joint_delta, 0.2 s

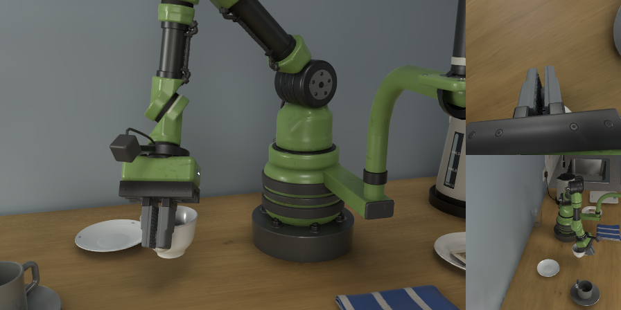R joints -19 40 130 -61 -30 26, 257 166 108, 15 48 -86, 95 -31 0, 7. Camera 271 723 370, -19 -94 -27, -98 21 -2

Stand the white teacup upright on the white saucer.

R623475460308505655493
